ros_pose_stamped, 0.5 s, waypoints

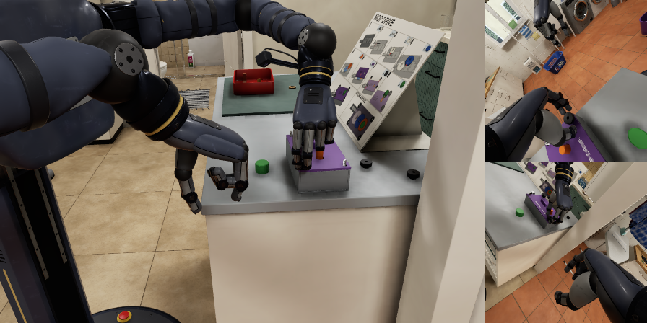R 451 -106 1006, 0 0 -100, 69 72 0, 27, tips 15 17 124, 15 75 125, 6 43 74, -10 41 66, -21 39 59. L 513 150 953, 0 0 -100, -18 98 0, 30, tips 16 -24 124, 24 -69 125, 6 -69 125, -10 -42 58, -22 -41 53. Base. Camera 656 -509 1286, -34 83 -45, 93 36 -4
right_pose: {position: {x: 0.4511, y: -0.1062, z: 1.0059}, orientation: {x: 0.373, y: 0.928, z: 0.000, w: 0.001}}
right_gripper: {position: 0.0268}
right_thumb: {thumb_x: 0.0153, thumb_y: 0.0175, thumb_z: 0.1244}
right_index: {index_x: 0.0152, index_y: 0.0754, index_z: 0.1252}
right_middle: {middle_x: 0.0065, middle_y: 0.0431, middle_z: 0.0737}
right_ring: {ring_x: -0.0098, ring_y: 0.0406, ring_z: 0.0656}
right_little: {little_x: -0.0215, little_y: 0.0393, little_z: 0.0594}
left_pose: {position: {x: 0.5129, y: 0.1504, z: 0.9529}, orientation: {x: 0.090, y: -0.996, z: -0.002, w: 0.000}}
left_gripper: {position: 0.0299}
left_thumb: {thumb_x: 0.0163, thumb_y: -0.0242, thumb_z: 0.1242}
left_index: {index_x: 0.0243, index_y: -0.0693, index_z: 0.1251}
left_middle: {middle_x: 0.0064, middle_y: -0.0688, middle_z: 0.1249}
left_ring: {ring_x: -0.0102, ring_y: -0.0415, ring_z: 0.0580}
left_little: {little_x: -0.0219, little_y: -0.0408, little_z: 0.0529}
base: {forward: 0.0000, left: 0.0000, turn_left: 0.000}

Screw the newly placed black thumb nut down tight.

right_pose: {position: {x: 0.4515, y: -0.1067, z: 1.0059}, orientation: {x: 0.373, y: 0.928, z: 0.000, w: 0.001}}
right_gripper: {position: 0.0266}
right_thumb: {thumb_x: 0.0152, thumb_y: 0.0176, thumb_z: 0.1244}
right_index: {index_x: 0.0152, index_y: 0.0752, index_z: 0.1252}
right_middle: {middle_x: 0.0065, middle_y: 0.0434, middle_z: 0.0735}
right_little: {little_x: -0.0211, little_y: 0.0385, little_z: 0.0589}
left_pose: {position: {x: 0.5114, y: 0.1490, z: 0.9522}, orientation: {x: 0.443, y: -0.896, z: -0.003, w: 0.001}}
left_gripper: {position: 0.0323}
left_thumb: {thumb_x: 0.0152, thumb_y: -0.0232, thumb_z: 0.1242}
left_index: {index_x: 0.0237, index_y: -0.0713, index_z: 0.1251}
left_middle: {middle_x: 0.0064, middle_y: -0.0695, middle_z: 0.1250}
left_ring: {ring_x: -0.0102, ring_y: -0.0412, ring_z: 0.0634}
left_little: {little_x: -0.0210, little_y: -0.0396, little_z: 0.0572}
base: {forward: -0.0001, left: -0.0001, turn_left: 0.000}
